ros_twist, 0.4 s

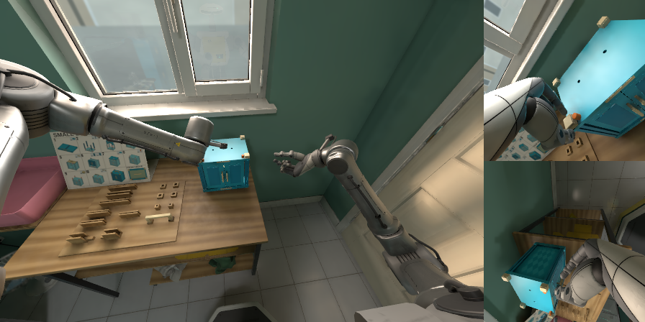R 614 -215 255, 56 83 -3, -2 -3 -100, 7, tips 16 33 134, 17 68 136, 7 47 80, -11 43 71. L 682 115 235, 2 30 -95, -100 -2 -3, 17, tips 15 -27 134, 17 -74 135, 7 -47 72, -11 -44 66. Base. Head -7 42. Camera 139 -11 695, 73 -9 -68, -12 -99 0

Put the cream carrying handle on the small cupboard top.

right_twist: {linear: {x: 0.001, y: -0.001, z: -0.001}, angular: {x: 0.00, y: 0.00, z: 0.00}}
right_gripper: {position: 0.008}
right_thumb: {thumb_x: 0.000, thumb_y: 0.000, thumb_z: 0.000}
right_index: {index_x: 0.000, index_y: 0.000, index_z: 0.000}
right_middle: {middle_x: 0.000, middle_y: 0.000, middle_z: 0.000}
right_ring: {ring_x: 0.000, ring_y: 0.000, ring_z: 0.000}
left_twist: {linear: {x: -0.046, y: 0.058, z: 0.025}, angular: {x: -0.14, y: 0.00, z: 0.00}}
left_gripper: {position: 0.012}
left_thumb: {thumb_x: 0.001, thumb_y: -0.010, thumb_z: 0.000}
left_index: {index_x: -0.001, index_y: 0.004, index_z: 0.000}
left_middle: {middle_x: 0.000, middle_y: 0.000, middle_z: 0.014}
left_ring: {ring_x: 0.000, ring_y: -0.001, ring_z: 0.006}
cmd_vel: {linear: {x: 0.000, y: 0.000}, angular: {z: 0.000}}
head: {pan: 0.00, tilt: 0.00}
